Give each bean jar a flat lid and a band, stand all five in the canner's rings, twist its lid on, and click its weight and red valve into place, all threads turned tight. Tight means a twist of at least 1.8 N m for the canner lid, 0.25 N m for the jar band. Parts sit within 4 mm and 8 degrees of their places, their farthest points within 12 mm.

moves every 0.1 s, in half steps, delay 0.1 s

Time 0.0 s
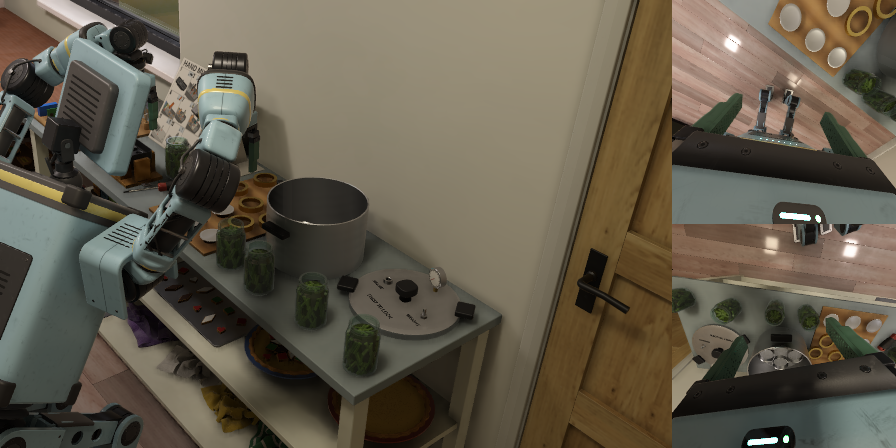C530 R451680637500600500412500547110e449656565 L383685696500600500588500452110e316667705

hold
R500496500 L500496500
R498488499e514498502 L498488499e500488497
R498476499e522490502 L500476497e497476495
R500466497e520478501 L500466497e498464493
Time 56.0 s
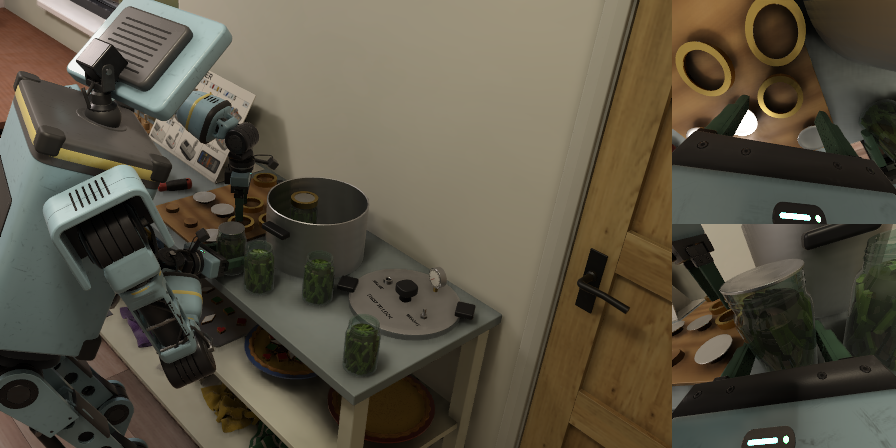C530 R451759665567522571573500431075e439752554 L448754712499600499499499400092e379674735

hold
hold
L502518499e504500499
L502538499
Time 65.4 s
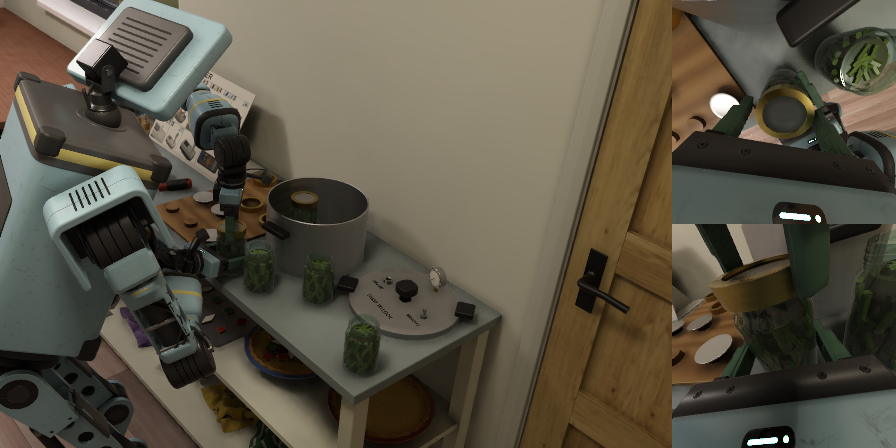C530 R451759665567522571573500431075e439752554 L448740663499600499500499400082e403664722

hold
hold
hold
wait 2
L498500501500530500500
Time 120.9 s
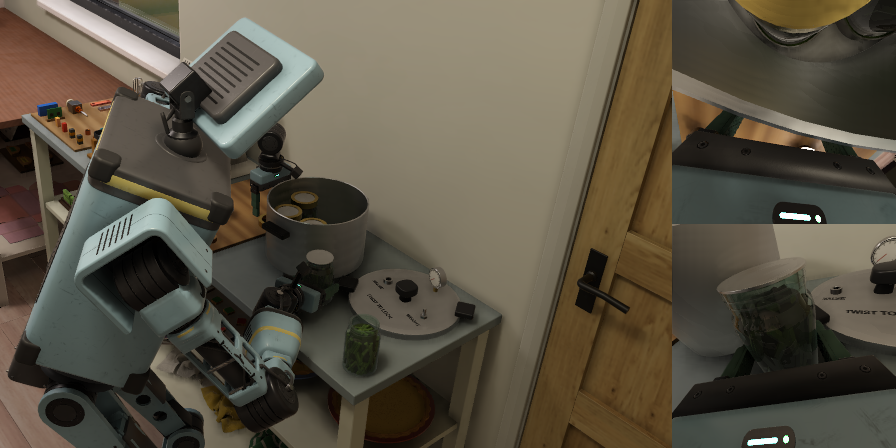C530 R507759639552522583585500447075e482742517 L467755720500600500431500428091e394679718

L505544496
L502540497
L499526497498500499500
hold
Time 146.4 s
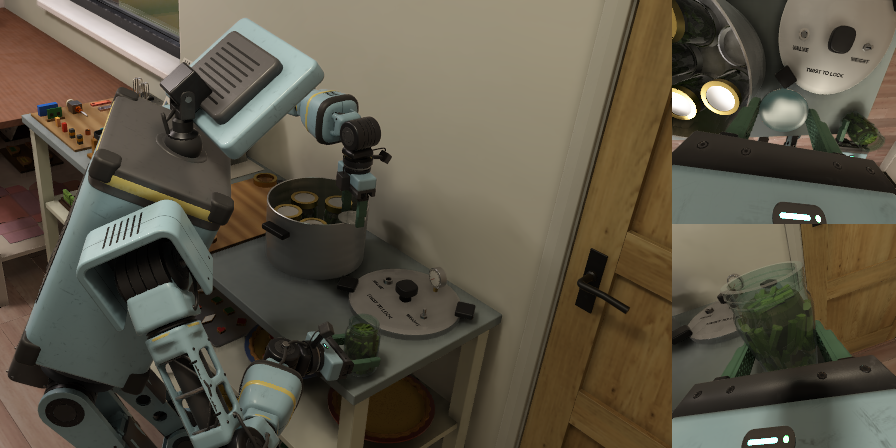C530 R533759575585522548549500413075e472737474 L522717643499600500545500411064e469660702

R500498500500500500500 L531512395498470499500e567498426
L526520397498470499500e561502424
L526520397499472497500e553498422
L518532397500472500500e551506416
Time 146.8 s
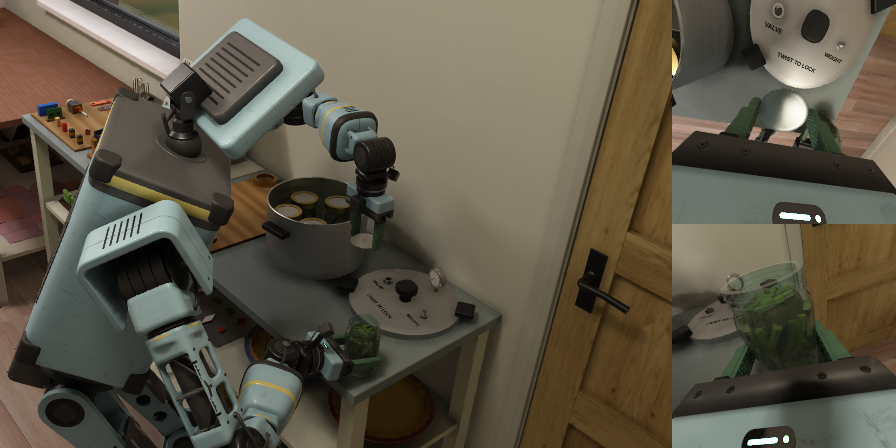C530 R533759575585522548549500413075e472737474 L529719621499600500564500423064e484659685

L517532396498472499500
L514532397498470499500
L510530399498472499500
L507530405500474500500
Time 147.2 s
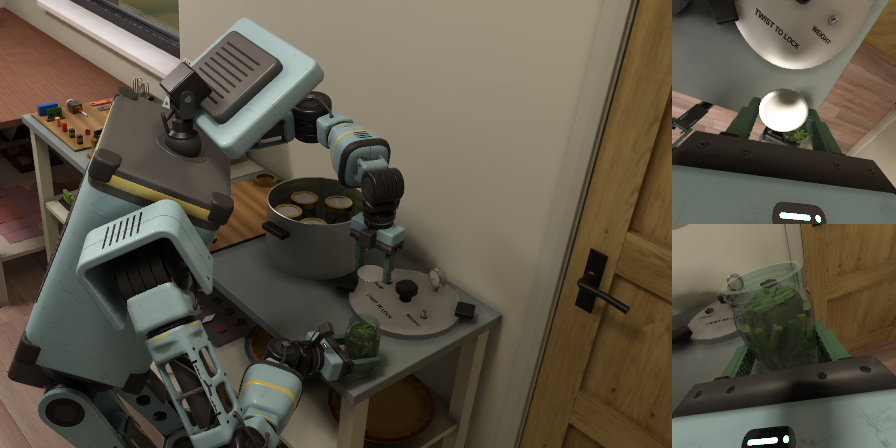C530 R533759575585522548549500413075e472737474 L533726598499600500579501439064e494661667

L504526421500478500500e519512428
L501518443500484500500e510504448
L500508472498492499500
L500502493
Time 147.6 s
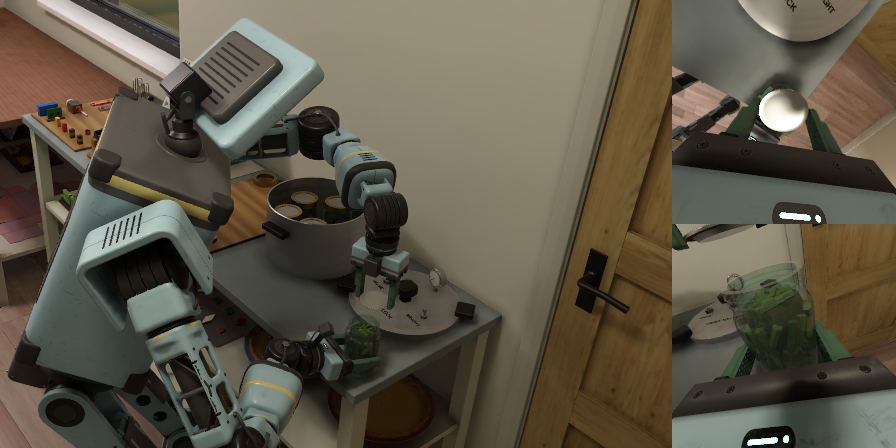C530 R533759575585522548549500413075e472737474 L534731583499600500587501451064e499664651

L499502502
hold
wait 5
L494504490
L487510479
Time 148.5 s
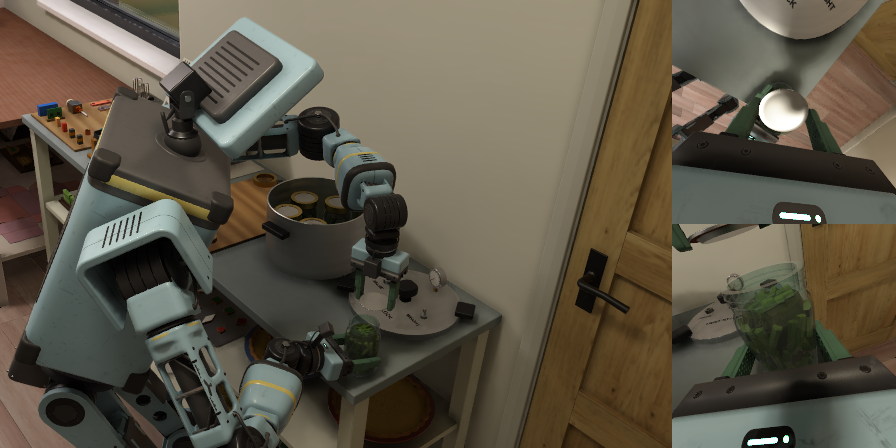C530 R533759575585522548549500413075e472737474 L534731583500600500587500451064e499664650

L482520471
L481528468
L484526472
L487520479
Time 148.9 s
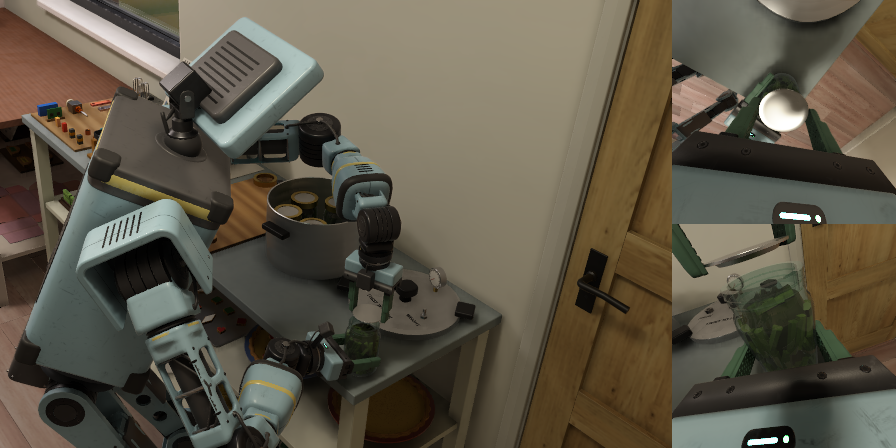C530 R533759575585522548549500413075e472737474 L530736577499600500587500451064e499666646

L493514489
L498510496
hold
L500506500500500500516
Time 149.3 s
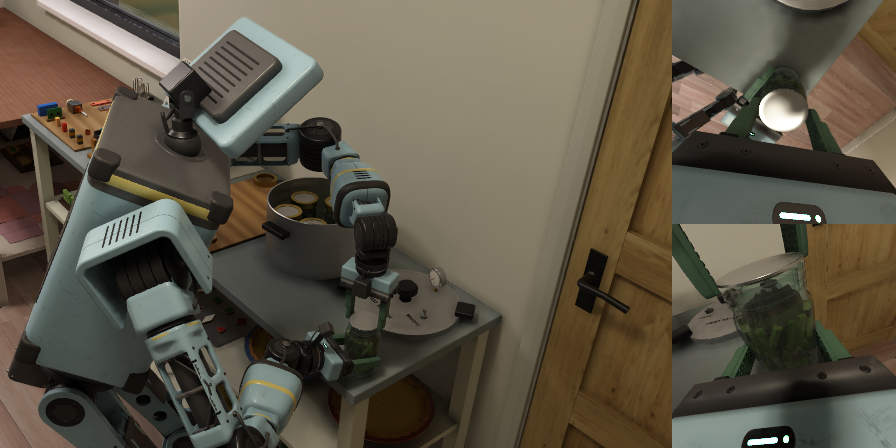C530 R533759575585522548549500413075e472737474 L529738575499600500587501451064e500668644

hold
hold
hold
hold
hold
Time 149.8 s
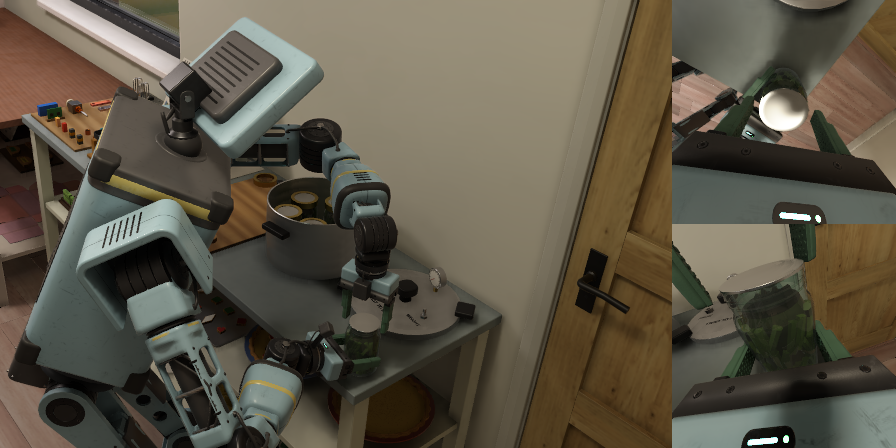C530 R533759575585522548549500413075e472737474 L529739574499600500587501451080e500669644

L496482511500498500512
L491462527500496500500
L484446551500492500500
L477444570500488500500e482456575
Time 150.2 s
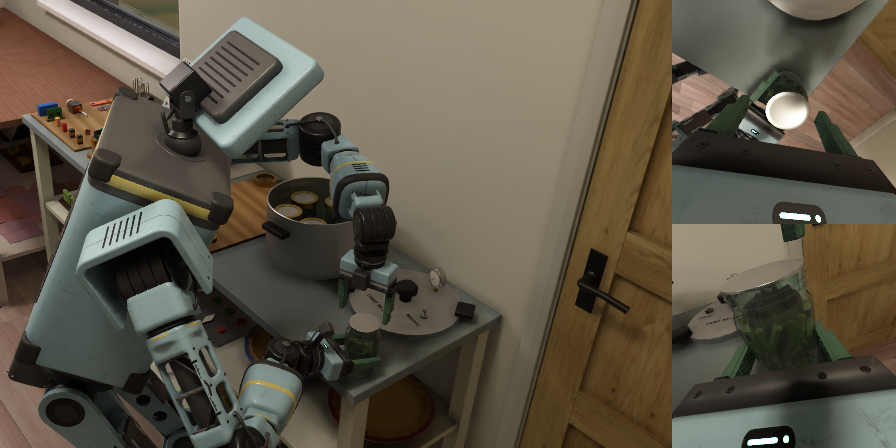C530 R533759575585522548549500413075e472737474 L527734578499600500588501453092e499666647

L473450589500486500500e474458587
L471464597500484500500e468472595
R500496500 L468480602500482500500e460484600
L467490604502482501500e456492595
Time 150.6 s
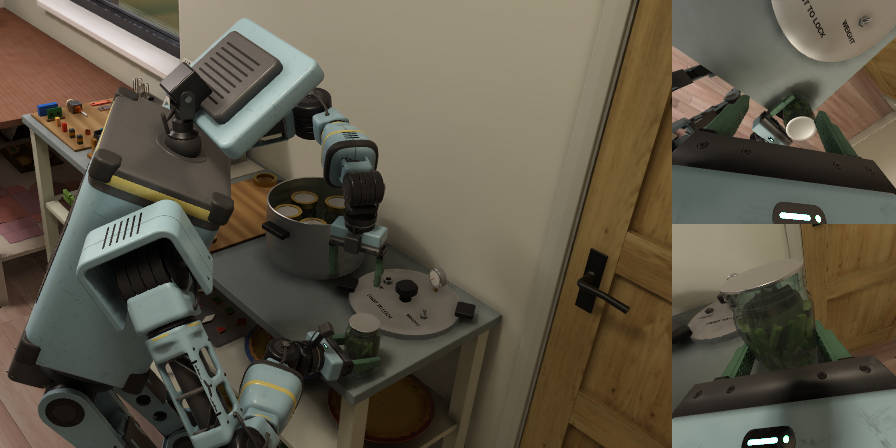C530 R533759575585522548549500413075e472737474 L522724598500600500593500463092e494658666

L468494606502482501500e449492591
L469496605502484501500
L467496604500484500500
L466496605500482500500
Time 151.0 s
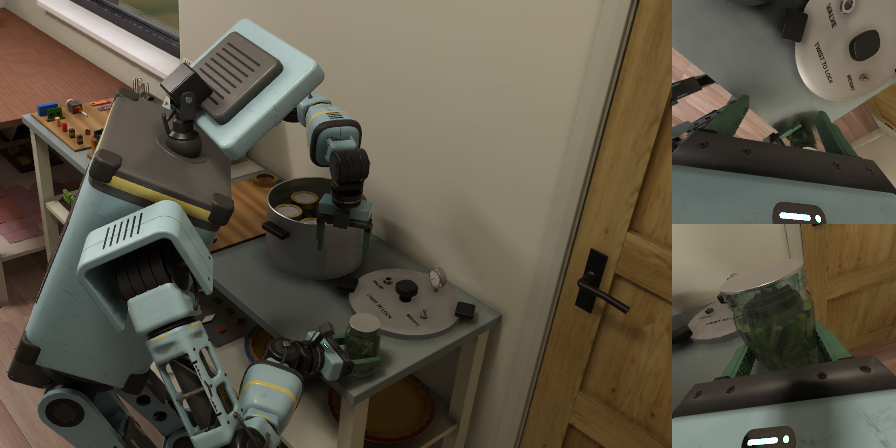C530 R533759575585522548549500413075e472737474 L515723620500600500597500475092e483657686

L466496605502482501500
L466496605502482501500e419506571
L467496604500484500500e413510565
L467496604500484500500e409514560
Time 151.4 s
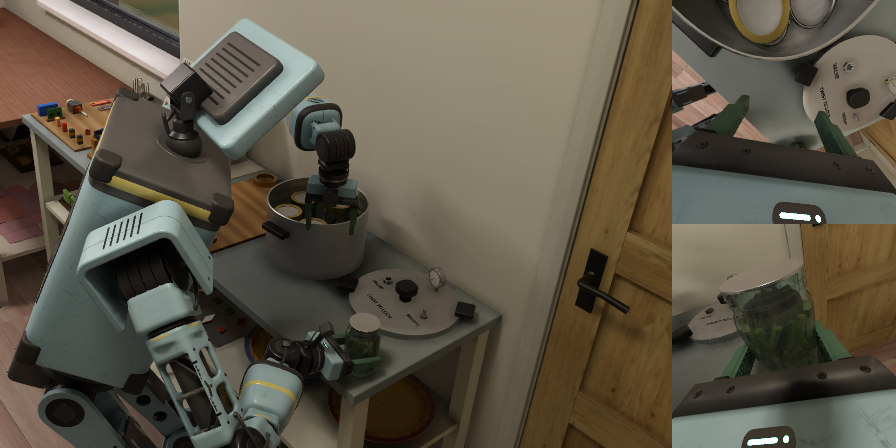C530 R533759575585522548549500413075e472737474 L507722643500600500599500488092e466659704

L466496605502482501500e410518551
L466496605502482501500e406522545
L466496605502482501500e408524539
L464496604500482500500e408526530
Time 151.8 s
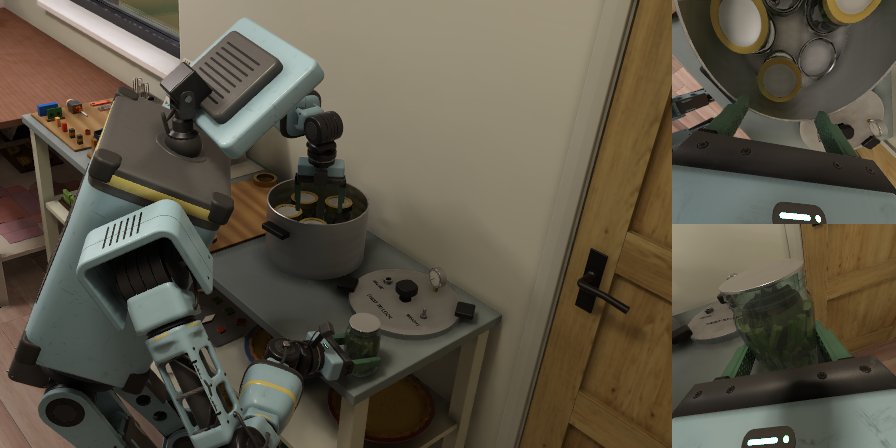C530 R533759575585522548549500413075e472737474 L500721665500600500600500501092e446663716

L464496604500484500500
L464494604502484501500
L464496604502482501500
L465496603502482501500
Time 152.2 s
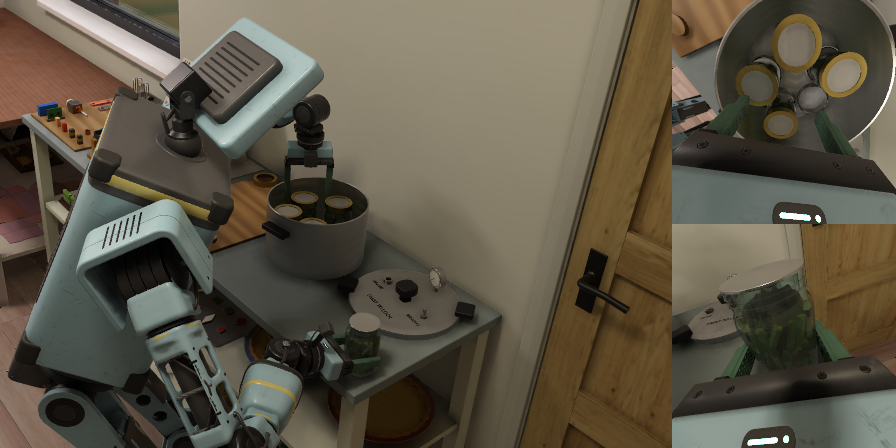C530 R533759575585522548549500413075e472737474 L492720688500600500599500514092e426669721

L464496604500482500500
L464496604500482500500
L464496604502482501500
L465498603502484501500
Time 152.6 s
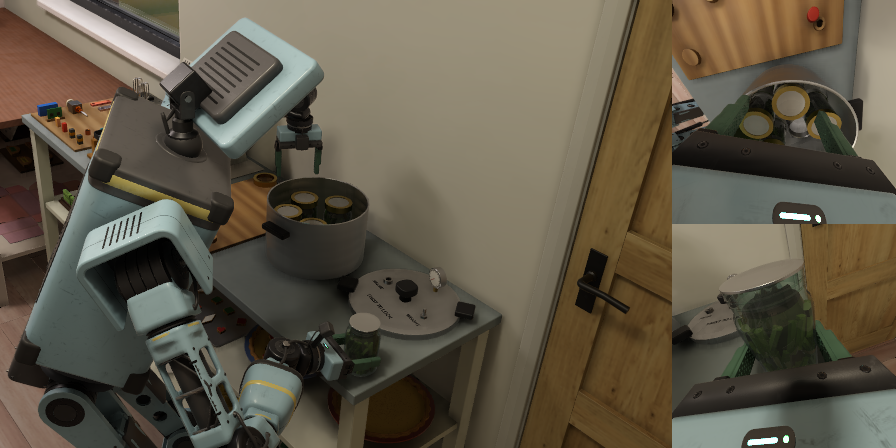C530 R533759575585522548549500413075e472737474 L485719710500600499596500527092e411674722

L464504602502484501500e466516494
L464512602500482500500e474516494
L465524600500482500500e480514495
L466534598503484499500e484512495
